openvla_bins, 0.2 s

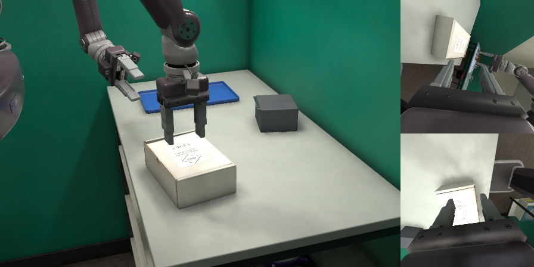R -32 0 951, 3 90 43, -90 20 -37, 60. L -168 -123 1188, 61 62 -49, 21 -72 -66, 60. Base. Camera 585, -4 -90 -43

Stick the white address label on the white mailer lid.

done
